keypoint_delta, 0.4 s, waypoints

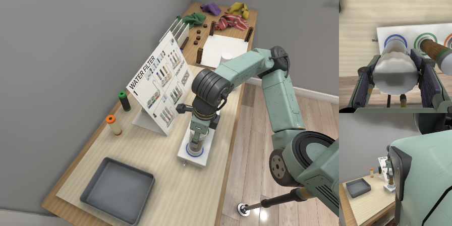R 91 525 278, 0 100 0, 42 0 91, 57. Base. Camera 685, -2 81 59, 100 2 0

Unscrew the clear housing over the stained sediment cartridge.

R499501500568499511433499488 B500500500
